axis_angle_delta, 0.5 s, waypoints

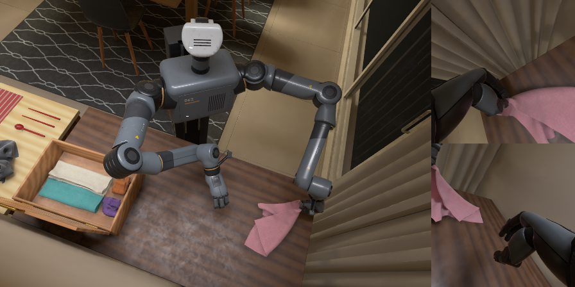R 463 -25 955, 24 0 -97, 97 -1 24, 34, tips 17 22 123, 26 72 124, 6 72 124, -15 72 121. L 605 308 937, -20 -35 -91, -47 -79 41, 0, tips 16 -42 122, 24 -58 125, 6 -58 124, -13 -51 121. Base. Camera 721 -223 2074, -41 21 -89, 31 95 8

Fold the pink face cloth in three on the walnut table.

right position: 0.0 0.0 0.0; rotation: 0.63 0.73 0.26 0.7; gripper: 3.3; thumb: 0.0 0.0 0.0; index: 0.0 0.0 0.0; middle: 0.0 0.0 0.0; ring: 0.0 0.0 0.0
left position: 0.0 0.0 0.0; rotation: 1.00 0.05 -0.08 0.7; thumb: 0.5 -2.6 -1.3; index: -0.2 1.9 -0.8; middle: 0.0 0.9 -0.4; ring: 0.0 0.0 0.0
base: 0.0 0.0 0.1
